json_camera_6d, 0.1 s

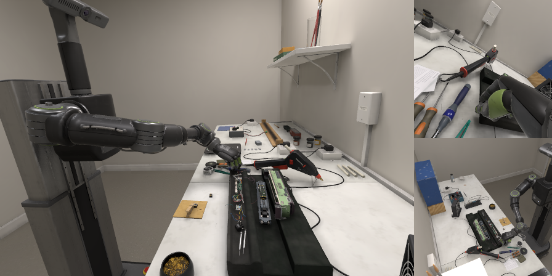R 125 129 848, 27 90 34, 86 -7 -50, 2, tips 16 38 113, 19 63 112, 6 50 71, -12 47 63, -26 44 58. Camera 391, -8 -96 -25
{"arm": {"position": [0.125, 0.129, 0.848], "rotation": [0.433, -0.425, 0.794, 0.861, -0.065, -0.505], "gripper": 0.002, "thumb": [0.016, 0.038, 0.113], "index": [0.019, 0.063, 0.112], "middle": [0.006, 0.050, 0.071], "ring": [-0.012, 0.047, 0.063], "little": [-0.026, 0.044, 0.058]}}

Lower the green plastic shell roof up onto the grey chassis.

{"arm": {"position": [0.125, 0.109, 0.844], "rotation": [0.434, -0.426, 0.794, 0.860, -0.066, -0.505], "gripper": 0.003, "thumb": [0.016, 0.038, 0.114], "index": [0.019, 0.063, 0.113], "middle": [0.006, 0.050, 0.071], "ring": [-0.012, 0.047, 0.063], "little": [-0.026, 0.044, 0.058]}}
